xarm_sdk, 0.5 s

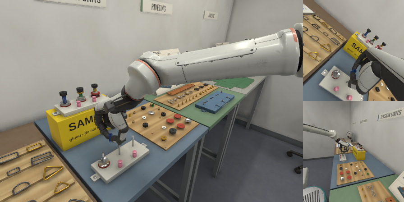R 678 -7 71, 0 0 -100, 97 -23 0, 1, tips 24 50 154, 26 80 157, 9 63 92, -14 59 82, -31 59 74. Camera 369 363 441, 37 -83 -42, -90 -43 5
arm.set_servo_cartesian([677.8, -7.5, 71.1, 179.9, 0.2, 76.9])
arm.set_gripper_position(4)
arm.move_thumb(24.1, 49.6, 154.4)
arm.move_index(26.5, 79.8, 156.9)
arm.move_middle(9.3, 63.4, 92.0)
arm.move_ring(-14.5, 59.4, 82.0)
arm.move_little(-31.0, 58.8, 74.1)

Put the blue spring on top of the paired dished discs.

arm.set_servo_cartesian([671.6, 42.7, 71.8, 180.0, 0.0, 73.3])
arm.set_gripper_position(0)
arm.move_thumb(25.3, 52.8, 153.2)
arm.move_index(27.0, 76.4, 155.4)
arm.move_middle(9.3, 63.4, 91.0)
arm.move_ring(-14.5, 60.4, 81.0)
arm.move_little(-30.4, 58.8, 73.9)
